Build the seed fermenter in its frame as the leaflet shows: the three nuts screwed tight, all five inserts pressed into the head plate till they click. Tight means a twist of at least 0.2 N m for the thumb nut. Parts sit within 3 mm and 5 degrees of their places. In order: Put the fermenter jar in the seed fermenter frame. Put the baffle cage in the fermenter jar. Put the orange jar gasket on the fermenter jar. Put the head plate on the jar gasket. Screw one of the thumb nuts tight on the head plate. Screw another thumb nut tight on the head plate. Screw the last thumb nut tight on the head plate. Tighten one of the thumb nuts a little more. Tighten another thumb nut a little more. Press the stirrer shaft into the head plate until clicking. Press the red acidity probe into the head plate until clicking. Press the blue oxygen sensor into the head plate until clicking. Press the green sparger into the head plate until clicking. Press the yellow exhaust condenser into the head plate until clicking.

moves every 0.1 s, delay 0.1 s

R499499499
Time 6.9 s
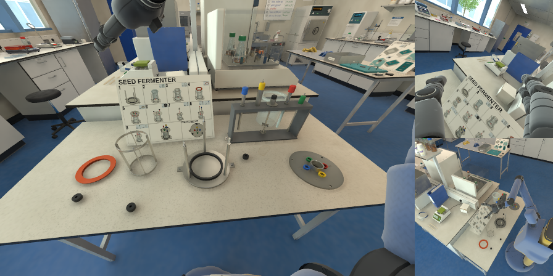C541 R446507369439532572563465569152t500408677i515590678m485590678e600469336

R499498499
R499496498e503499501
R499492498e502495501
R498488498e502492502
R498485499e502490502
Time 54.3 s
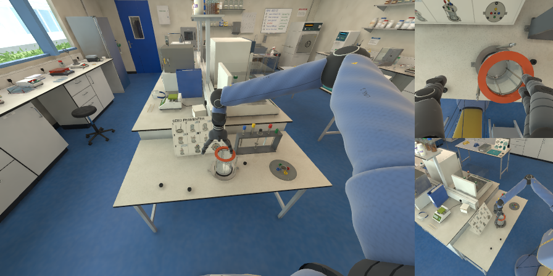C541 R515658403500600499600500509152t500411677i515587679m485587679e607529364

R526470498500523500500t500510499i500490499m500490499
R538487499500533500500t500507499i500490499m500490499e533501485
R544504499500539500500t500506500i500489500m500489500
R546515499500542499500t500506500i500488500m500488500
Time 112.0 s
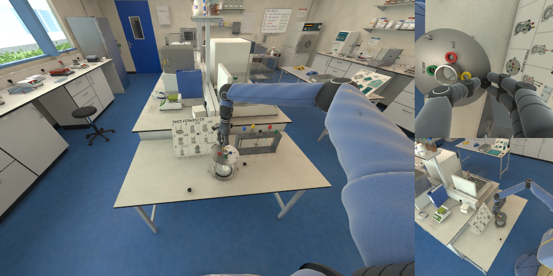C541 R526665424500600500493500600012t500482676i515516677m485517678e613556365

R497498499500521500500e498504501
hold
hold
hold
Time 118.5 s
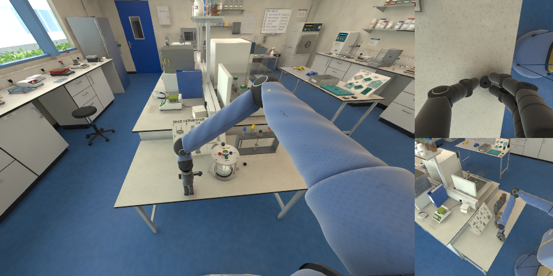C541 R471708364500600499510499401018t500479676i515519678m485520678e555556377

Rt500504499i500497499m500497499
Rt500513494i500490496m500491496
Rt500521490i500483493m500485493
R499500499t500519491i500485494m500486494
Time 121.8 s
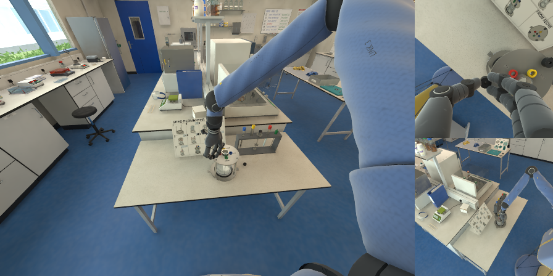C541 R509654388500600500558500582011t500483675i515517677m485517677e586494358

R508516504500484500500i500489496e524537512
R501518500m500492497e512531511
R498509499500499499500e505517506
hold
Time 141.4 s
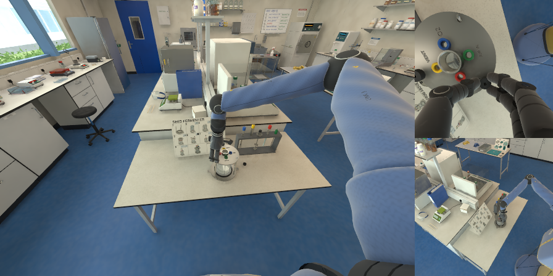C541 R512664391500600500451499413012t500482676i515515677m485517678e608536365

R498498497500551500500t500511496i500494498m500492497
R498498497500550500500t500511496e504512500
R497498498500550500500i500495498
R497498498500550500500t500510496m500493497
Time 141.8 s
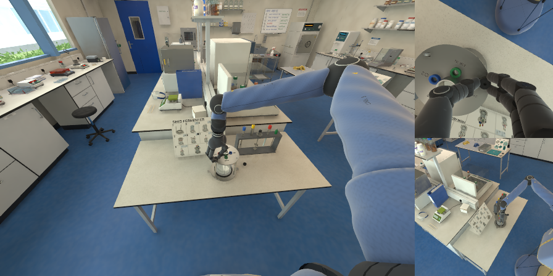C541 R513664391500600500405500468012t500481676i515515677m485516678e609540365

R497498498500550500500e504512500
R497499498500551500500
R497498498500551500500m500494498e503511500
R497498498500550500500t500511496m500493498
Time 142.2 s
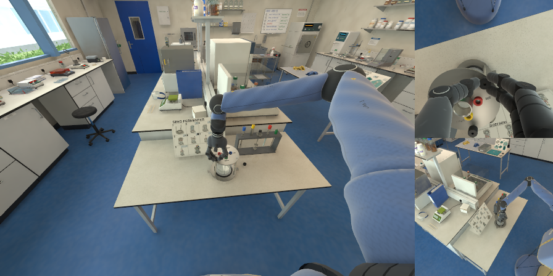C541 R513665391500600500405500531012t500481676i515515677m485516677e610544365

R496498498500550500500t500512495m500492497e503511500
R497498498500550500500e502510500
R496498498500550500500
R496498498500547500500
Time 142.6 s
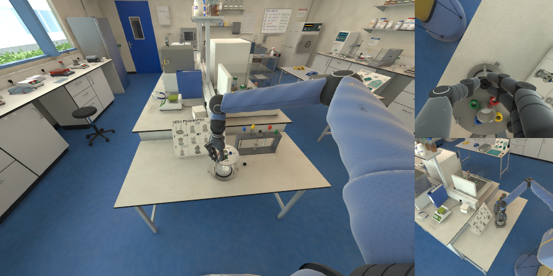C541 R512665390500600499458501591012t500481676i515515677m485516678e611550365

R497498498500530500500e504506499
R497498499
R497498499500502500500t500512496i500493498m500490497
Rt500513495
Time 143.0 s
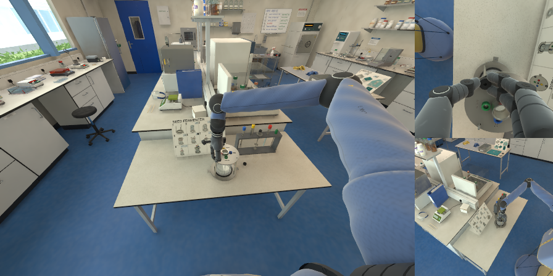C541 R512664390500600499485501599012t500482676i515515677m485517678e611550365

hold
Rt500510496i500495498m500493497
R498497499501496501500t500503499i500498499m500497499e500495499
R498496499501492501500t500499500i500501500m500501500
R499495499500489500500t500498500i500502500m500502500e501490499
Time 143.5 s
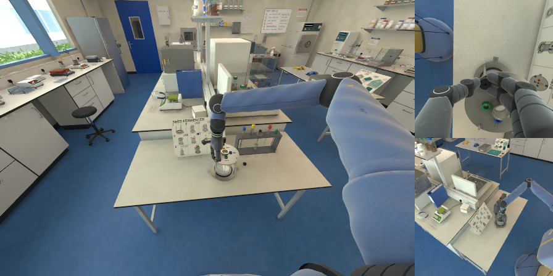C541 R512664390500600500482500598013t500481676i515516677m485517678e612549365

R499496499500484500500t500498500i500504500m500504500
R499497500500470500500t500496500i500504500m500504500
R500498499500457500500t500494500i500506501m500507500e498493500
R500499499500451500500t500494500i500505501m500505500
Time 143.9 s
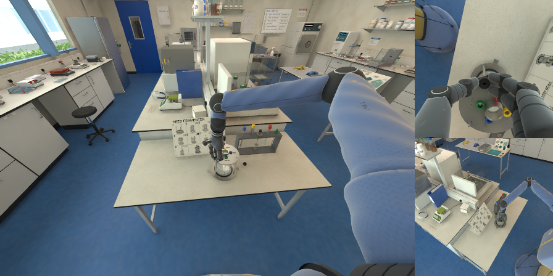C541 R512663391500600500451500587021t500477677i515520677m485521678e611545365

R500499499500450500500t500497500m500503500
R500499500500449500500t500500499i500502500e500490499
R500498500500449500500t500501500i500502500
R500498500500450500500
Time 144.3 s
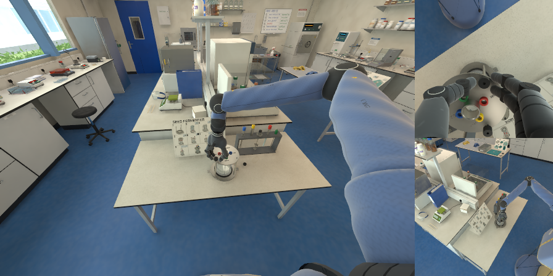C541 R513663391500600499405500532029t500473676i515524678m485525678e610540365

R499498500500450500500e498490500
R499499500501450500500
R499498499501450500500e496489500
R499499499500450500500
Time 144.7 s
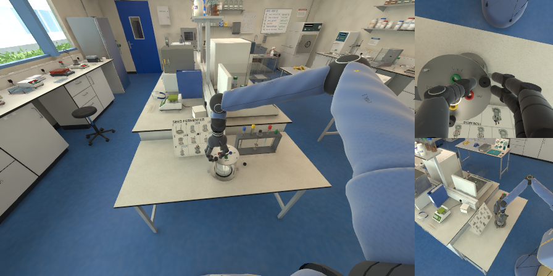C541 R513664391500600500408500460029t500473677i515525678m485525678e608536365

R499498500500449500500e494489500
R498499500500449500500
R498498500500449500500
R498498499500450500500e495489500
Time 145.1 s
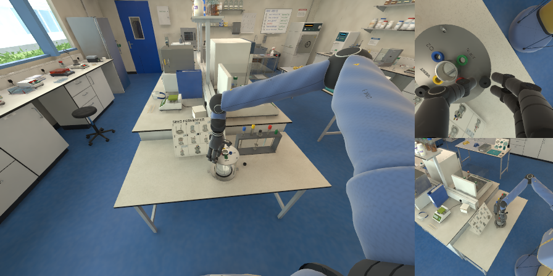C541 R512664392500600499459499409029t500473677i515525678m485525678e606531365

R499499499500450500500
R498498499501450500500e495487499
R498498498500450500500
R498498498500450500500
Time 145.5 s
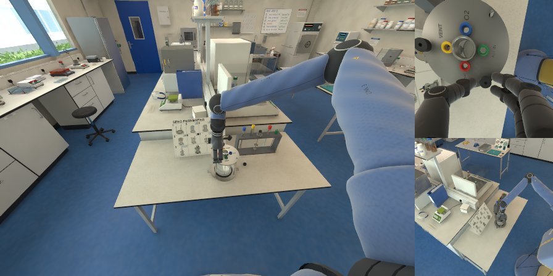C541 R512664392500600500530500405029t500473677i515525678m485525678e603525365

R499498499500450500500e494488499
R499499498500449501500
R498498498500449501500e492488499
R499498498500450500500
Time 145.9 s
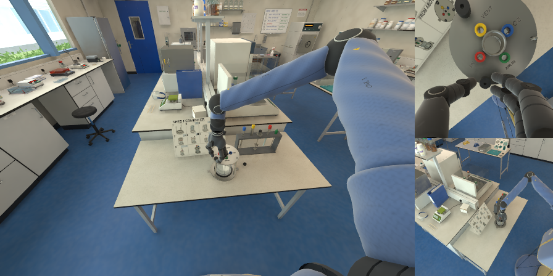C541 R512664391500600499586500450029t500473677i515525678m485525678e600520364

R499498498501450500500
R499499498501450500500e491488499
R499498498500449500500
R499498498500449500500e490486498
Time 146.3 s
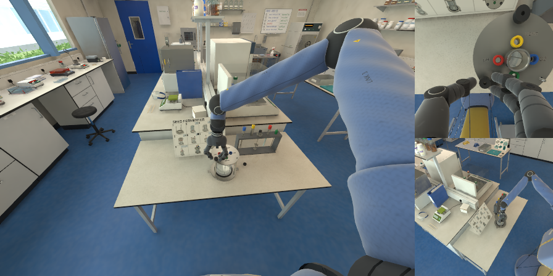C541 R512664391500600500598500520029t500473677i515525678m485525678e595514364

R500498498500450500500
R500499498500450500500
R500498498500450500500e490487498
R500498499500456500500
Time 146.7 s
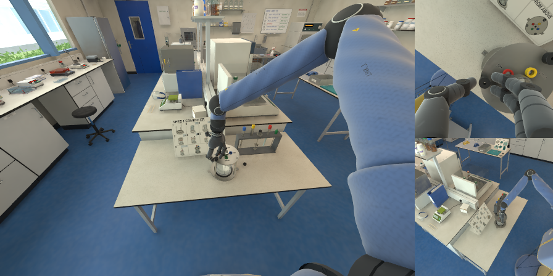C541 R512664391500600500559500581029t500473677i515525678m485525678e591507363

R500498499500474500500
R499499499500491500500
hold
hold
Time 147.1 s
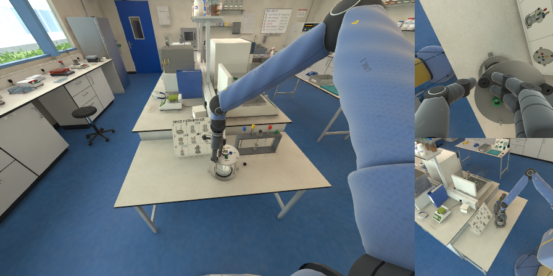C541 R512664391500600500530500595029t500473677i515525678m485525678e590506362

R499500498500504500500t500505500i500495500m500495500
R499500497500507500500e508512503
R499500498500510500500t500505500i500495500m500495500
R499500499500515500500t500505500i500495500m500495500
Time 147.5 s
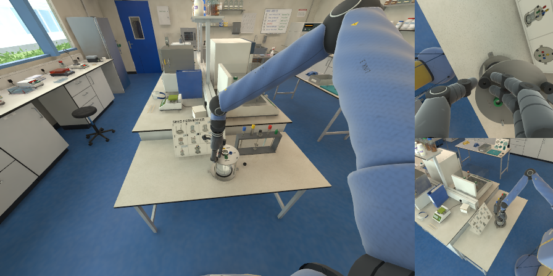C541 R512664390500600499536501593021t500477677i515521678m485521678e592508363

R498500499500529500500t500506498i500495499m500495499
R498500499500542500500t500514494i500490496m500490496
R498499500500549500500t500519491i500486494m500485494
R498499500500551500500t500517493i500489495m500487495e510515502
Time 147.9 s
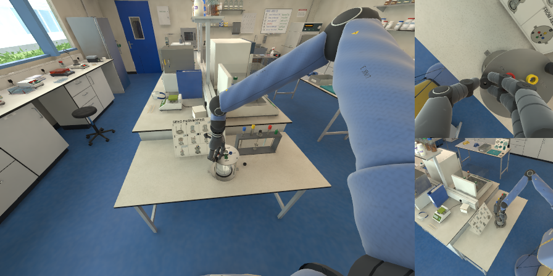C541 R512665390499600499575501567012t500482676i515516677m485517677e596514364

R499498500500550499500t500517493i500488496m500486495
R499498500500550499500
R499498500500550500500
R500498500500550500500m500487495e510515501
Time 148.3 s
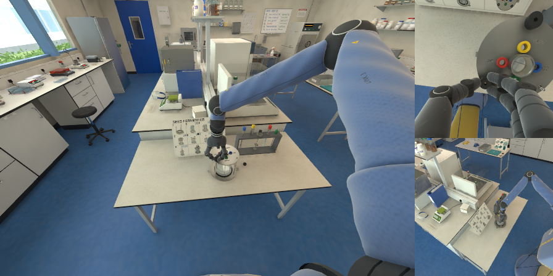C541 R512664391500600499600500499011t500483675i515516677m485517677e600520364

R500498499500550500500t500515494i500489496m500488495
R499498499500551499500t500514494i500490496m500488496
R499498499500551499500m500489496e507516502
R499499499500550500500i500491496
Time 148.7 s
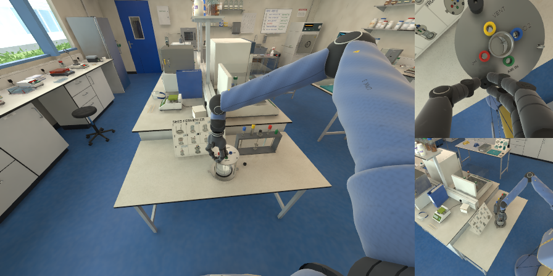C541 R512664391500600499574500433011t500482676i515516677m485517677e602526365

R500498498500550500500t500513495i500491497m500490496e508513500
R500498498500550500500
R499499498500551499500
R499498498500550500500e505515501
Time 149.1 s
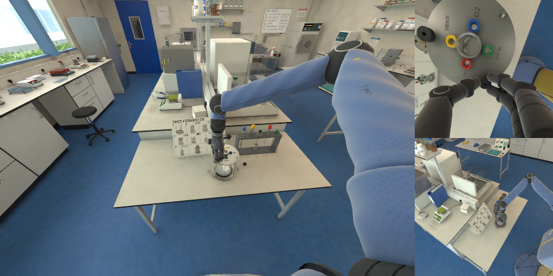C541 R512664391499600499510500401011t500482676i515516677m485517677e606531365

R499498497500550500500
R499499497500550500500e506512500
R499499497500551500500t500512495i500493497m500491497
R498498497500551500500m500492497
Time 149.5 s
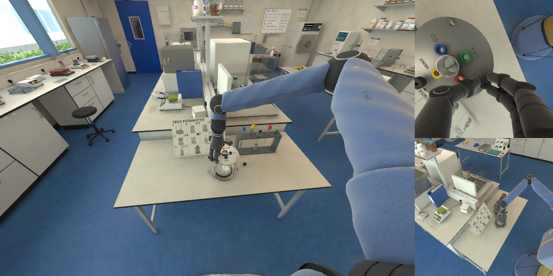C541 R513665391499600500441499419011t500482676i515515677m485516677e608536365

R498499497500550500500e505513500
R498499497500550500500
R497498497500550500500
R497498497499551500500e504511500
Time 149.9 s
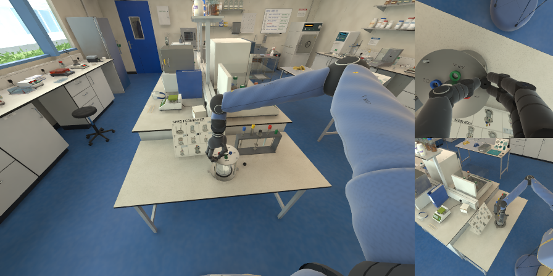C541 R513665391500600500402500480012t500481676i515515677m485516677e610541365

R497499498499550500500
R497498498500550500500
R497498497500550500500e503514500
R497499498500550500500t500514494i500492497m500491496
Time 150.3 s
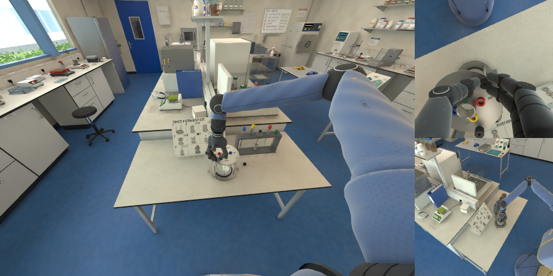C541 R513664390500600500414500551012t500481676i515515677m485516677e611546365

R497499498500551500500e501509500
R497498498500551500500
R496498498500544500500t500515494i500491496m500489496
R497498499500526500500i500490496
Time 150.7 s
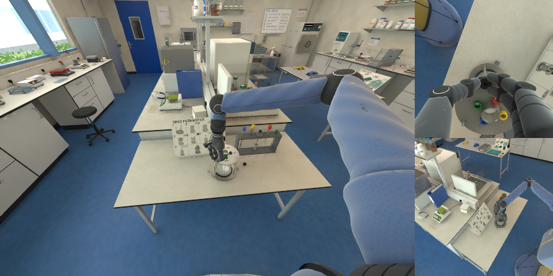C541 R512664390500600499469501595011t500482676i515515677m485517677e612549365

hold
hold
R498497499500496500500t500514495i500491497m500490497e499494500
R498496500500493500500t500506498i500496499m500495499e498488500
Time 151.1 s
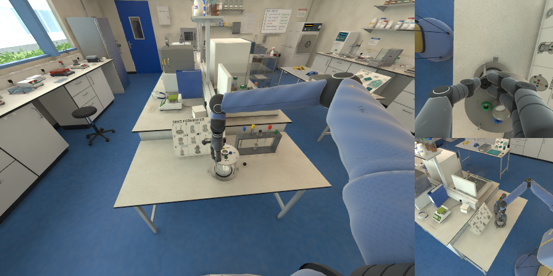C541 R512665390500600499484501599011t500482676i515515677m485517677e611549365

R498495500501489500500t500499500i500501500m500501500e497490500
R498495500501484500500t500498500i500501500m500502500e501492499
R499496500500471500500t500498499i500503499m500503499e499494500
R500498499500458500500t500498499i500504500m500504500e501492499
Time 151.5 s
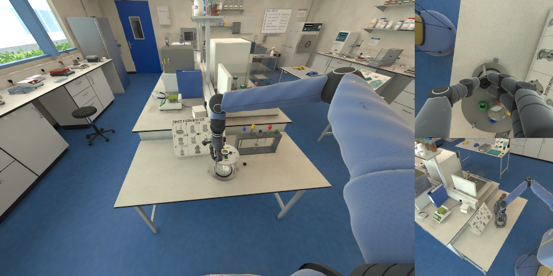C541 R512663390500600500465500594016t500479677i515516677m485518678e611545365

R500498499500451500500t500496499i500507500m500506500
R500499499500450500500t500495500i500506501
R500498500500451500500t500496501e498493500
R500499500500451500500t500499501i500502501
